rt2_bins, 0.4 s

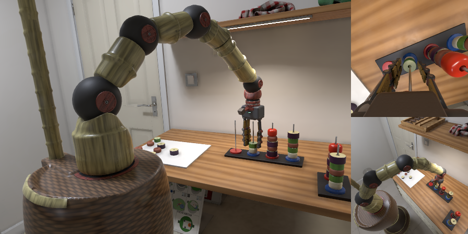R 730 -138 72, 0 0 -100, -19 -98 0, 50. Base. Camera -320 -594 482, 73 65 -23, 65 -76 -8

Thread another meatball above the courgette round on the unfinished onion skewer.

0 129 128 159 128 128 128 158 128 128 128
